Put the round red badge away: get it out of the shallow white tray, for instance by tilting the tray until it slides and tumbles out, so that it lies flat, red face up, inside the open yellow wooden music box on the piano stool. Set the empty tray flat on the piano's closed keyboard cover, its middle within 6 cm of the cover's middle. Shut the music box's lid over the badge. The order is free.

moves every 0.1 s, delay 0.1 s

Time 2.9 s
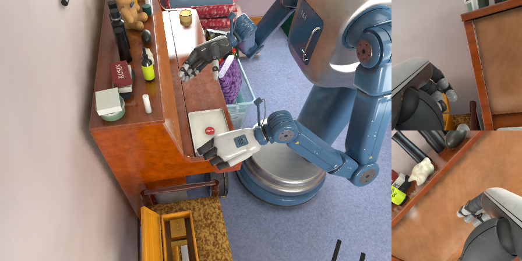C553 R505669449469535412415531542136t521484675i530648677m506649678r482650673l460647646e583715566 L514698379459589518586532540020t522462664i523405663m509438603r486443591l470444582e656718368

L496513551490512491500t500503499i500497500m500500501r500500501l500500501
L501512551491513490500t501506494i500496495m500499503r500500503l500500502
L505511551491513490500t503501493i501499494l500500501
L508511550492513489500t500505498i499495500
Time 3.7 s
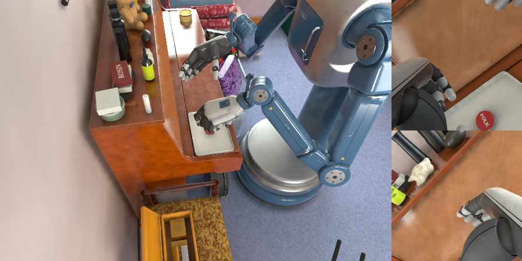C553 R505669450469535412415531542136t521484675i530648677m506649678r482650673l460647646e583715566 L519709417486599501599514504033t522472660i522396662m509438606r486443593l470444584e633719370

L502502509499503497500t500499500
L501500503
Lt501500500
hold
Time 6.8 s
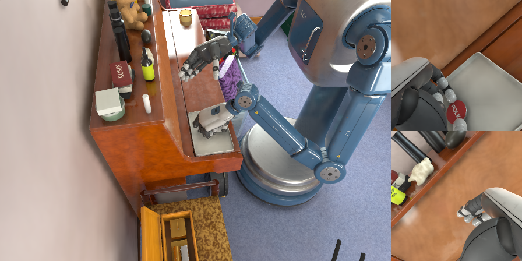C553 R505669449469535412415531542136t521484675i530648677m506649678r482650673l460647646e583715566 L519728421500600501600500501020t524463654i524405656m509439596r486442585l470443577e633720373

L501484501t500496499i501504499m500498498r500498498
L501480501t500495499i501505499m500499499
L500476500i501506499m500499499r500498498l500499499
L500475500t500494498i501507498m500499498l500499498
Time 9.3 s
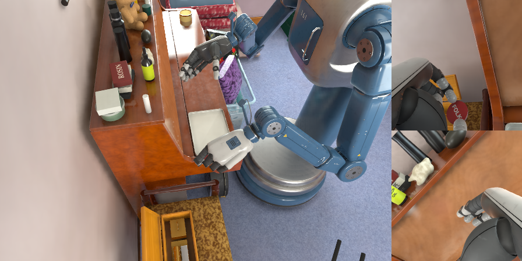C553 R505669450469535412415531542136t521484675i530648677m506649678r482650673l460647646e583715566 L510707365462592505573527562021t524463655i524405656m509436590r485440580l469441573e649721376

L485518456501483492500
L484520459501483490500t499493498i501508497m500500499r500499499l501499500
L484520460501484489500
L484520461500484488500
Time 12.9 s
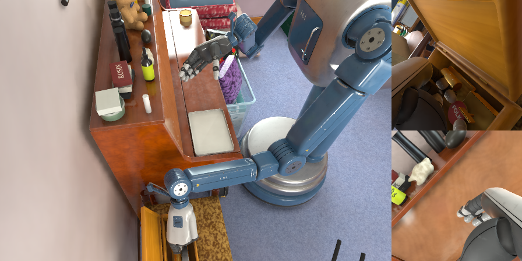C553 R505669449469535412415531542136t521484675i530648677m506649678r482650673l460647646e584715566 L489761319519598510511488599021t523463655i524406656m509436590r486439580l468441573e589709376

L501497500
L501496500t500502500i500498500l501500500
L501496500t499504500i499495500m500501506r500501502l501500502
L501493499t500504499i499494500m500501508r500503509l502504505
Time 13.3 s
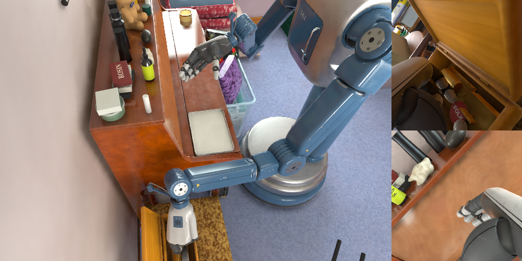C553 R505669449469535412415531542136t521484675i530648677m506649678r482650673l460647646e584715566 L489760319519598510511488599024t523465655i524403656m509437591r486440580l469441573e589709376

L501489499t500504500m500500508r500503509l501503508
L500482500t500504500m499500508r500501503l500501505
L501476500t500502500m499501507r500501504l501500505e498496493
L502472498499502502500t499502503i499498504m500501505r500500503
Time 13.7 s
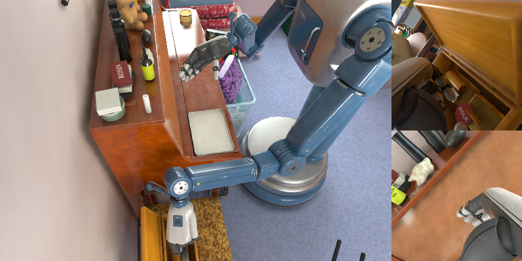C553 R505669449469535412415531542136t521484675i530648677m506649678r482650673l460647646e584715566 L489754318518598509511488599030t523469655i523399656m509438603r486443588l469444581e589708375

L503470497498506505500t496504510i498495510l501500503
L505469497496509509500t496506515i498492515m500500501r500500503l500500502
L506467496495511511500t500508516i499492515m500500501
L507469496495511512500t501509511
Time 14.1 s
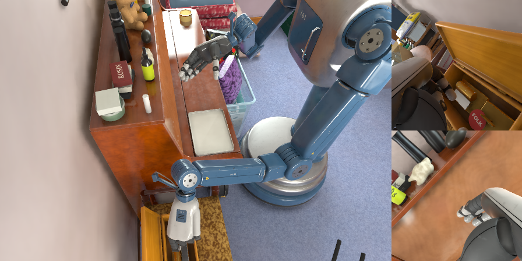C553 R505669449469535412415531542136t521484675i530648677m506649678r482650673l460647646e584715566 L490741316508600502523496597042t519476670i521389672m509438605r486443593l470445585e598711371

L506472496496511511500t502503505
L505478497497508509500
L504485498498505506500
L502492500499503503500
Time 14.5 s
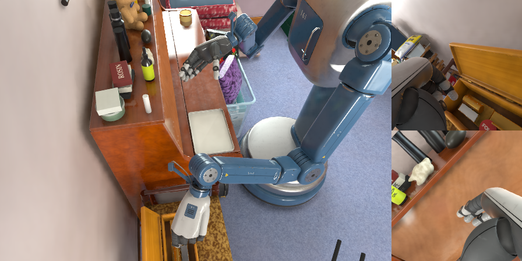C553 R505669449469535412415531542136t521484675i530648677m506649678r482650673l460647646e584715566 L491731314494600497536505593045t521479676i521388676m509438605r486443593l470445585e608714369

hold
hold
hold
L499496501499501501500
L498494502498503502500
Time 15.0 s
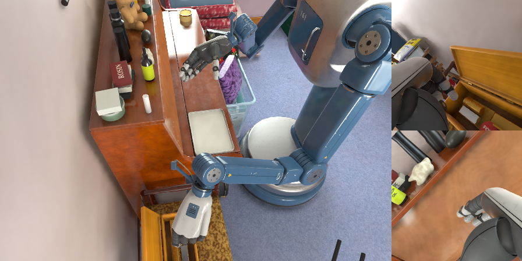C553 R505669449469535412415531542136t521484675i530648677m506649678r482650673l460647646e584715566 L491731314494600497536505593045t521479676i521388676m509438605r486443593l470445585e608714369

L496491502497506503500
L493487502495509505500
L490483501494511507500
L489482502493513508500
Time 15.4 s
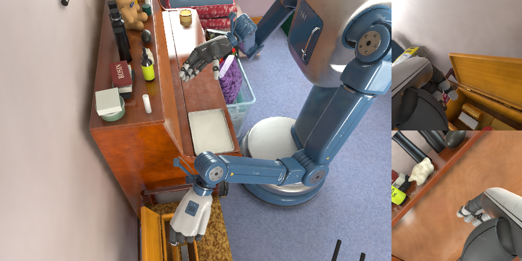C553 R505669449469535412415531542136t521484675i530648677m506649678r482650673l460647646e584715566 L488727315488599492545513588045t521479675i521388676m509438605r486443593l470445585e612714366

L488481502493514508500e517498485
L487481501492514508500
L485484500492514509500
L481488499492515508500
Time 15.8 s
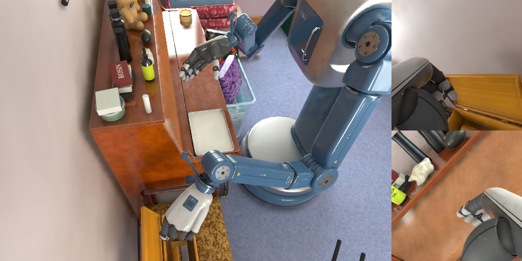C553 R505669449469535412415531542136t521484675i530648677m506649678r482650673l460647646e584715566 L481720315476596484560527575045t521479675i521388676m509438605r486443593l470445585e618713360

L477495496492515507500
L473499493491514507500
L471502492491514506500
L472504493491513506500
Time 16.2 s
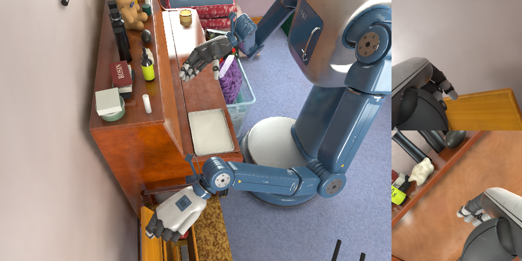C553 R505669449469535412415531542136t521484675i530648677m506649678r482650673l460647646e584715566 L470718312465591479571541557045t521479675i521388676m509438605r486443593l470445585e619709352

L478508494493510506500
L485514496495508505500
L492519498
L498522500
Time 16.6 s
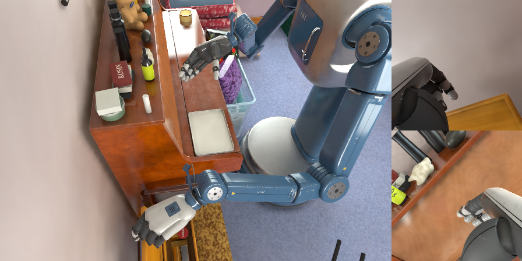C553 R505669449469535412415531542136t521484675i530648677m506649678r482650673l460647646e584715566 L460724309457587476576549542045t521479675i521388676m509438605r486443593l470445585e619707349

L501519501
L501513500
hold
L501501501
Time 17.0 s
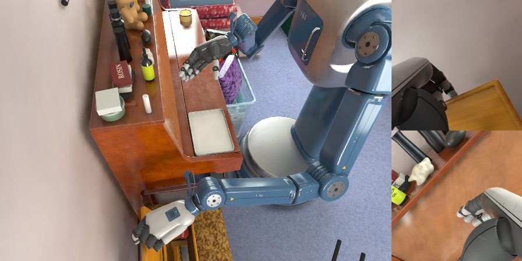C553 R505669449469535412415531542136t521484675i530648677m506649678r482650673l460647646e584715566 L460730309456587476576550542045t521479675i521388676m509438605r486443593l470445585e620709352

hold
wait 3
L500498501
L500497502
hold
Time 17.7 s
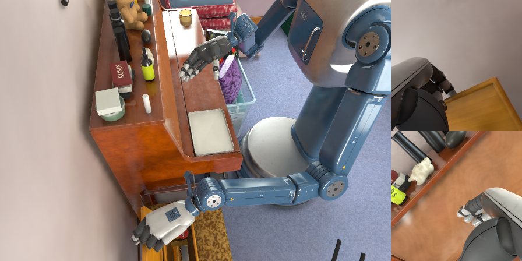C553 R505669449469535412415531542136t521484675i530648677m506649678r482650673l460647646e584715566 L460731309456586476576550542045t521479675i521388676m509438605r486443593l470445585e620709352

hold
hold
L506497501e505498495
L512495502499501501500e511499495
L520493503e519502498
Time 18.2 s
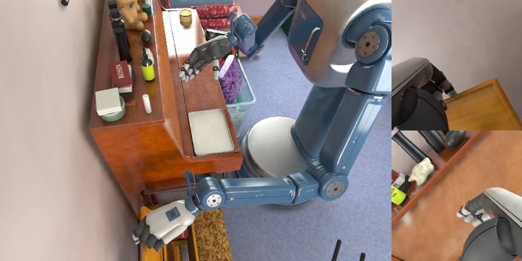C553 R505669449469535412415531542136t521484675i530648677m506649678r482650673l460647646e584715566 L462730310456586476576550542045t521479675i521388676m509438605r486443593l470445585e622709351

L526492505499500501500e523504500
L531493505499500502500e529504501
L534495505499500502500e533504503
L533500506499500502500e533505506
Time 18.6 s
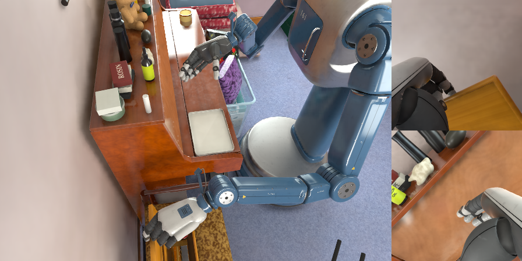C553 R505669449469535412415531542136t521484675i530648677m506649678r482650673l460647646e584715567 L473727311453585475575553540045t521479675i521387676m509438605r486443593l470445585e635711351

L530504506499500503500e530506509
L525510505498500503500e526507514
L520513503497500504500e521508517
L516514503498499504500
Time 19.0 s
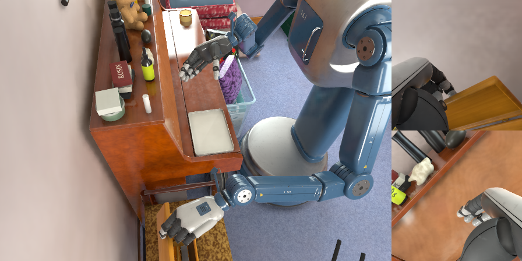C553 R505669449469535412415531542136t521484675i530648677m506649678r482650673l460647646e584715567 L485731313449581472572558538045t521479675i521388676m509438605r486443593l470445585e648713357

L514513503498499503500
L512510503498500503500t500498500
L511509502
L511508502499500502500t499498499
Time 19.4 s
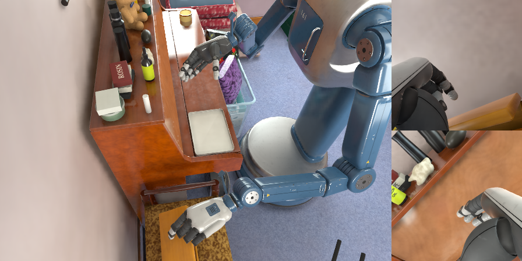C553 R505669449469535412415531542136t521484675i530648677m506649678r482650673l460647646e583715566 L490735314446579470569562537046t521480676i521388676m509438605r486443593l470445585e654716363

L511506503t500498499
L510505503499500502500
L509503502t500498499
L508503502t499498499
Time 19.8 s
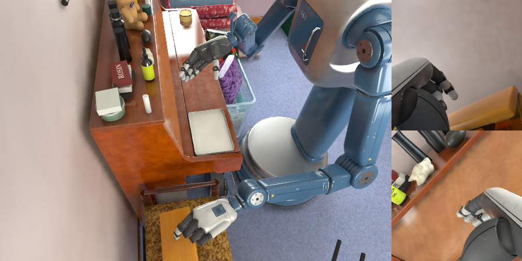C553 R505669449469535412415531542136t521484675i530648677m506649678r482650673l460647646e584715566 L494739314444577470568564537044t521478675i521388676m509438605r486443593l470445585e658718368

L508502502t499497499
L510503503t499496499
L512501503t501502501
L513499502
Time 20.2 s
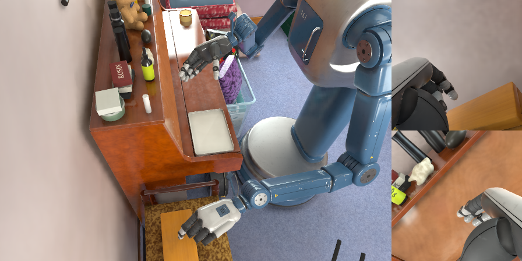C553 R505669449469535412415531542136t521484675i530648677m506649678r482650673l460647646e584715566 L498740315444577470568564537041t520475673i521388676m509438605r486443593l470445585e661718370

L512498502t502504502
L508499502
hold
hold
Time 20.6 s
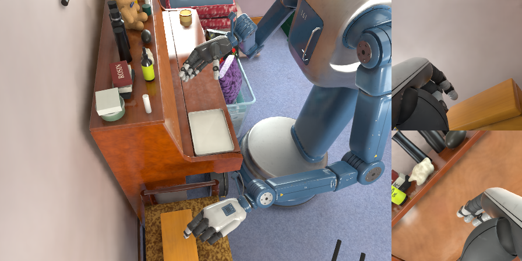C553 R505669449469535412415531542136t521484675i530648677m506649678r482650673l460647646e584715566 L501740316443577469567564537045t522480676i521388676m509438605r486443593l470445585e664717370

hold
Rt500498500i500503499
Rt500490496i500514494m500507496r500503498
Rt497479489i500524485m500519488r500514492l499507495
Rt500471481i500528478m500532478r500525484l498516488
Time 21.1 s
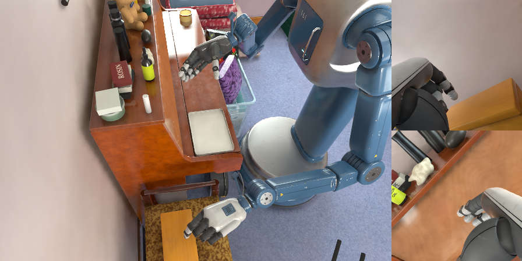C553 R505669449469535412415531542136t521478673i530657674m506653676r482652671l460647646e583715566 L501740316444577469567564537045t522480676i521388676m509438605r486443593l470445585e664717370

Rt504474480i500519480m500527477r500530475l497526478
Rt504484485i500513485m500515485r500519482l496527474
Rt499493492i500507491m500506491r500508490
Rr500505495
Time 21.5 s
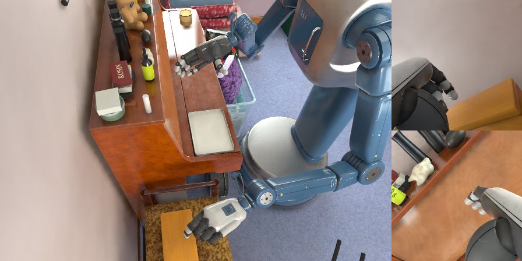C553 R505669449469535412415531542136t524448651i530682650m505683651r482682647l457674623e584715566 L501740316444577470568564537045t522480676i521388676m509438605r486443593l470445585e664717370

Rt498499499l499504495
R501499500501499500500t500504502i500495505m500495505r500496505l502495506 L502497501
R501501499502498501500t500508505i500492509m500491509r500490510l502495506 L505494502
R501504496505497501500t500509509i500489512m500489512r500488511l503493509 L511489502500500499500
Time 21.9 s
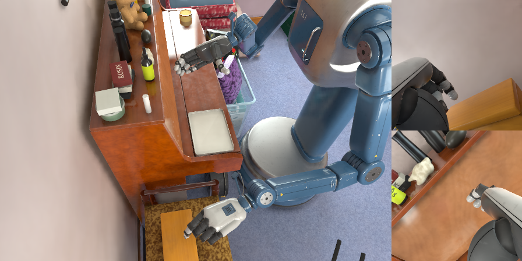C553 R505669449470536412414530542136t521449651i530682650m505682651r482683648l457675621e583715567 L502740316444577469567564537045t522480676i521388676m509438605r486443593l470445585e665717370

R501507493508496502500t500507508i500495505m500496505r500495505 L517483503501500498500
R502508490512494502500t500503504i500495504m500496504r500497503l501496504 L524477504501500498500
R503510488514492503500t500503503i500497502m500497502 L529472505502500497500e528484481
R504511487515491503500t500504502i500497502m500498501 L530472505502500497500e527482479
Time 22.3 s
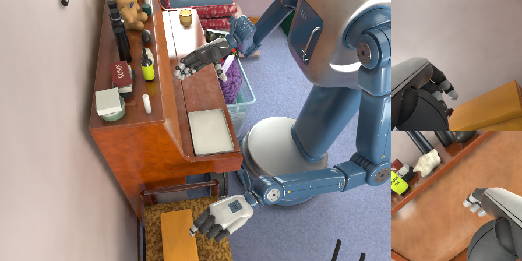C553 R506673445475547415411522539136t521457659i530673659m506674660r482674656l460667630e575712566 L510733317446579470569562538045t522480676i521388676m509438605r486443593l470445585e675712365

R504512486516491503500t500499500i500500501m500499501 L526474505501500497500e523483481
R506510487516491503500t500501501i500500501 L520481504501500497500
R510509490516491503500t500507503i500496502m500497501e473486493 L512487502
R514508493516491503500t499500500i500499500m500500501 L507493501
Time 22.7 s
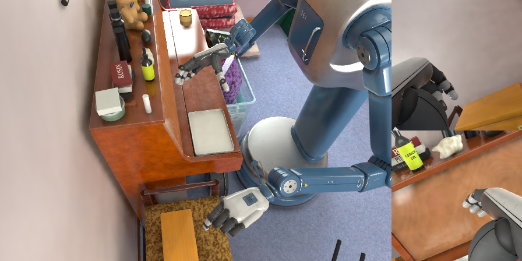C553 R508680440482565426405509531136t521460661i530672661m506672661r482673656l460666632e564707563 L520723319449581472571558539045t522479676i521388676m509438605r486443593l470445585e683707360

R516506494516491503500t500498499 L503496502500500499500
R517506494516491503500m500501500
R517507495516491503500
R515508494516490502500e477486487
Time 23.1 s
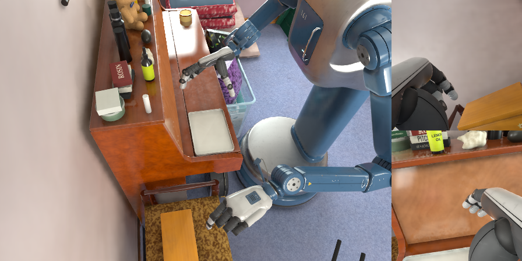C553 R515684438487580441402498520136t521460661i530671661m506672662r482673656l460666632e556703559 L521723319450582472572558539045t522479676i521388676m509438605r486443593l470445585e684706359

R512509491516490502500e477486485
R510510489516491502500e478486481
R510511488516491503500
R511510489516491503500 L501498500
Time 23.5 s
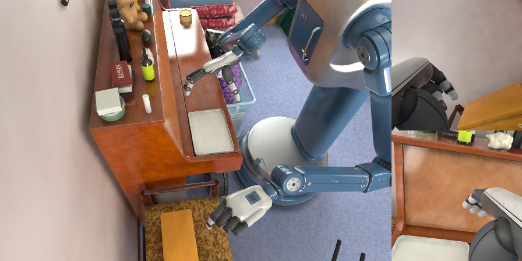C553 R520689434489591460401491506136t521460661i530671660m506672662r482673656l460666632e547697551 L521723319450582472572558539045t522479676i521388676m509438605r486443593l470445585e684706359

R511510489516491502500
R509514487516491501500
R507520485516492499500
R503525484515494496500
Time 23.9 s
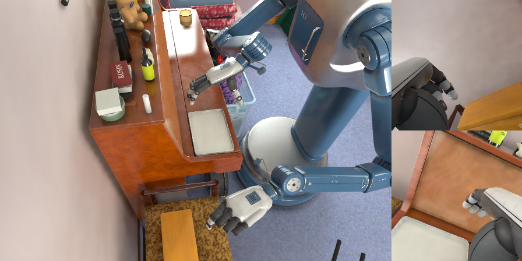C553 R524696430490598482401488490136t521460661i530671660m506672662r482673656l460666632e541693541 L521722319450582472572558539045t522479676i521388676m509438605r486443593l470445585e684706359

R499527484513497494500e495496475
R498524487509499494500e497498481
R498516492505500496500
R499508497502500498500
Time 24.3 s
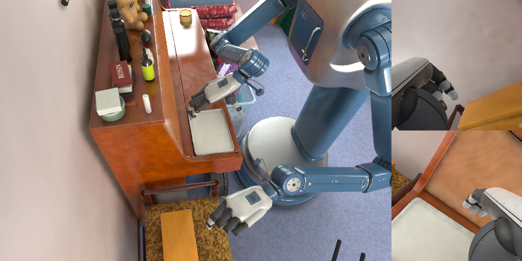C553 R524707424499600499401499485136t521460661i530671660m506672662r482673656l460666632e539692532 L521723319450582472572558539045t522479676i521388676m509438605r486443593l470445585e684706359

R500502500500500499500
R501499501
hold
hold
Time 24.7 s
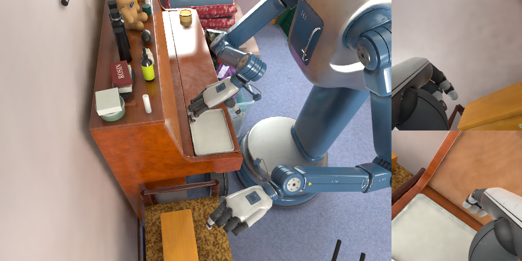C553 R524709424500600500401500485136t521460661i530671660m506672662r482673656l460666632e540693532 L521722319450582472572558539045t522479676i521388676m509438605r486443593l470445585e684706359

R498504499 L500499501
R495509498
R491517495
R489523494
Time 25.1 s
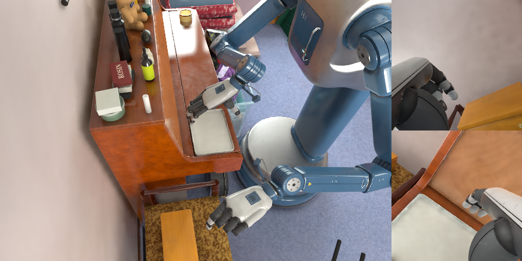C553 R522712423500600500401500485136t521460661i530671660m506672662r482673656l460666632e540693532 L521723319450582472572558539045t522479676i521388676m509438605r486443593l470445585e684706359

R491523495
R495520498e503503504
R499519500499500500500e503503505
R502518501t500502501i500500501m500498502r500498502l500496503
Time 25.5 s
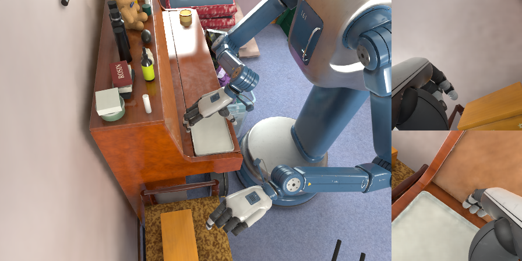C553 R518721421501600501401501485136t521460661i530671660m506672662r482673656l460666632e542695534 L521723319450582472572558539045t522479676i521388676m509438605r486443593l470445585e684706359

R507512502t500506502i500496504m500495504r500494505l500495504
R512506503m500495504
R516503504t500505502i500494504m500494504r500494504
R517504504t501504503i500499500m500493505r500500499l499504497
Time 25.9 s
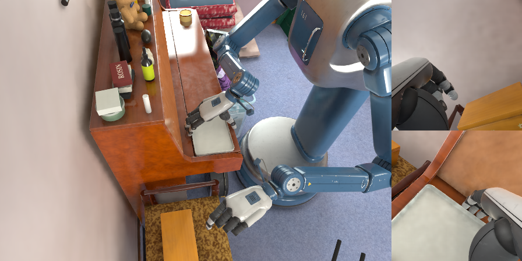C553 R522726421500600499401499485136t521467664i530668664m506671664r482667661l461657639e545697535 L521722319450582472572558539045t522479676i521388676m509438605r486443593l470445585e684706359

R515504503t501502501i500499501m500497501r500499500l499503498
R512502502t500505502i500497501m500497500
Rt500508503i500494503m500495500r501500500
R502500502t500510504i500493503r500499500
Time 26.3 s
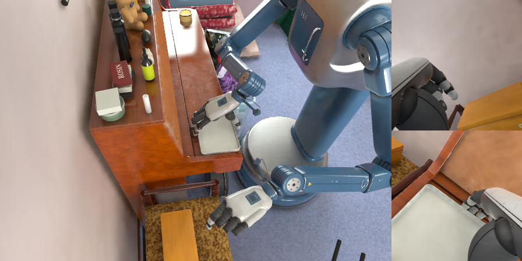C553 R527727422499600499401499485136t521471666i530666665m505670665r482667661l460659637e546699535 L521723319450582472572558539045t522479676i521388676m509438605r486443593l470445585e684706359

Rm500495502
R500499501t500507502i500495502m500495502l500499501
R500498501t500506502r500501500
R501498501i500494503m500495502
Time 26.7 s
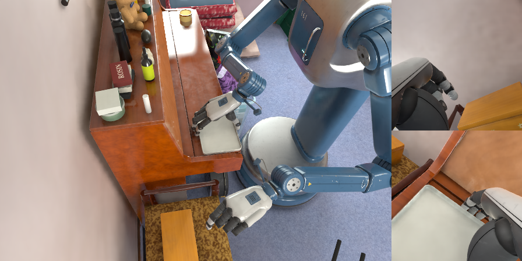C553 R526726422500600499401499485136t521476668i530664666m505667665r482666661l460659638e546699535 L521723319450582472572558539045t522479676i521388676m509438605r486443593l470445585e684706359

R501497501
R501495501t501506502i499494503
R501493501l500499501
R500491501t501507503i499494503m500499501r500499500
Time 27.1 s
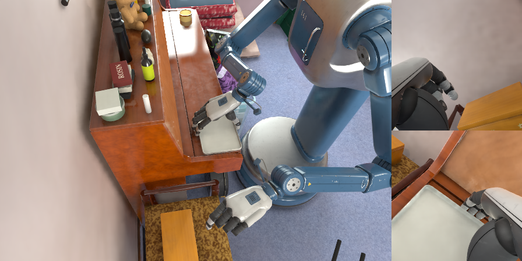C553 R527726422500600500401500485136t521476668i530663667m506664667r482667661l460658638e546699535 L521723319450582472572558539045t522479676i521388676m509438605r486443593l470445585e684706359

R500488501t500507503e494494496
R501485501i500493503
R501480501t500508503m500498501r500501500
R501480501
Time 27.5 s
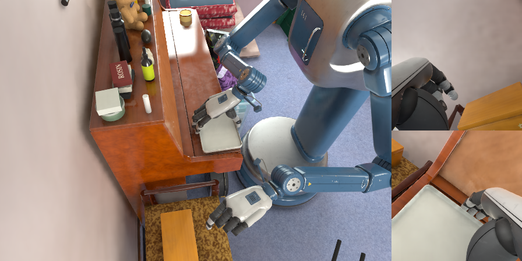C553 R527720422501600500401501485136t521475669i530663667m506664668r482666661l460657639e544697533 L521723319450582472572558539045t522479676i521388676m509438605r486443593l470445585e684706359

R501486500
R501494500
hold
hold
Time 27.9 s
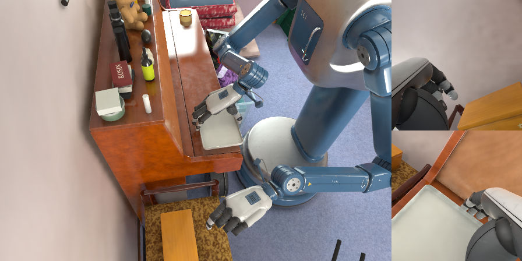C553 R527716422501600500401501485136t521476669i530663667m506664668r482667661l460657639e543696532 L521723319450582472572558539045t522479676i521388676m509438605r486443593l470445585e684706359

hold
hold
R500498502
hold
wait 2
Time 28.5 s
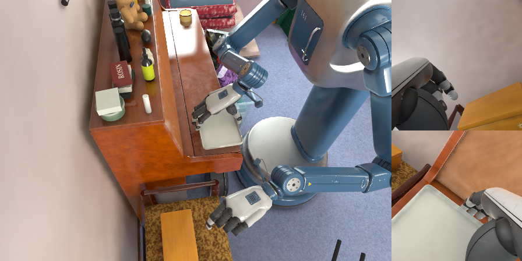C553 R526716422501600500401501485136t521476669i530663667m506664668r482667661l460657639e543696532 L521723319450582472572558539045t522479676i521388676m509438605r486443593l470445585e684706359

R500498506
R499498514t500509503i499492503m500499500r500499500l500499501
R496498527e498498525
R493499538e498497537
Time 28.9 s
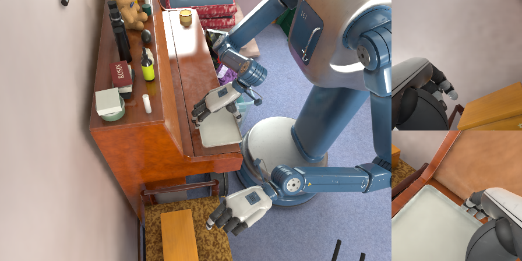C553 R526716428501600500401501485136t521476669i530663667m506664668r482666661l460657639e543696538 L521723319450582472572558539045t522479676i521388676m509438605r486443593l470445585e684706359

R491499548e501496548
R491499554e504494554
R490498557e507491558
R490498557e509489558
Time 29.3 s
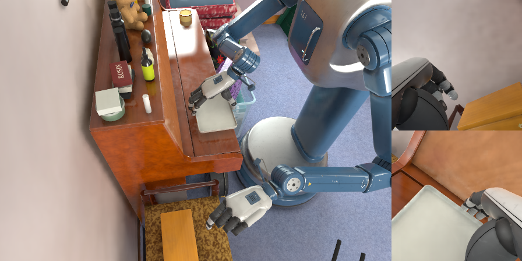C553 R521716452501600499401500485136t521476669i530663667m505664668r482666661l460657639e545694561 L521722319450582472572558539045t522479676i521388676m509438605r486443593l470445585e684706359

R490499556e511486558
R490499556e513483559
R490499557e516480559
R490499557e518476559
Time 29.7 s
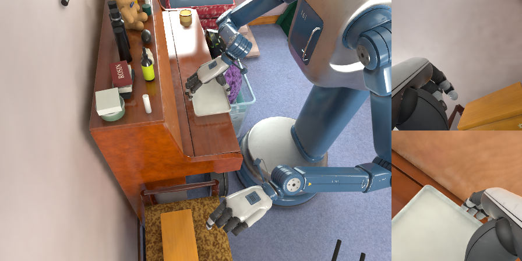C553 R517716473501600499401501484136t521476669i530663667m505664668r482666661l460657639e551687587 L521723319450582472572558539045t522479676i521388676m509438605r486443593l470445585e684706359

R489499556e521473557
R487499555e523469556
R486501555501501500500e524465555
R486502555e525462551
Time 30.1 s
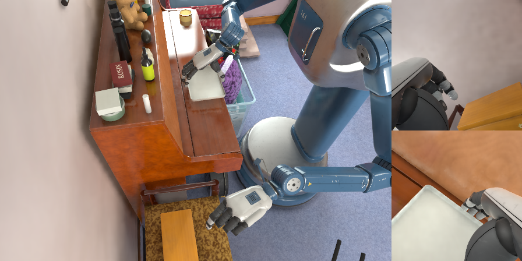C553 R512717497501600500401501485136t521476669i530663667m505664668r482666661l460657639e561673612 L521722319450582472572558539045t522479676i521388676m509438605r486443593l470445585e684706359

R487500556
R490498556
R494496557
R495495556
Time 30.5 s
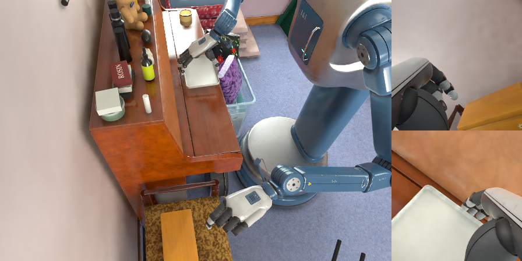C553 R508717520502600501401502485136t521476669i530663667m505664668r482666661l460657639e574655632 L521722319450582472572558539045t522479676i521388676m509438605r486443593l470445585e684706359

R495496553
R495498547
R495503535
R497508522
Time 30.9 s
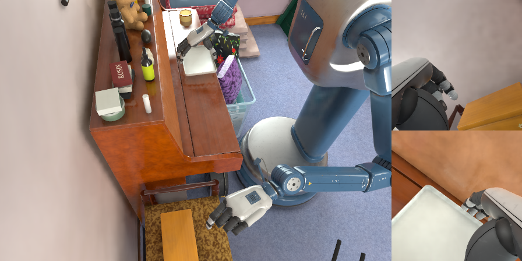C553 R505717540501600500401501485136t521476669i530663667m505664668r482666661l460657639e586636643 L521722319450582472572558539045t522479676i521388676m509438605r486443593l470445585e684706359

R498511511
R499513506
R501512502500500501500
R502510500
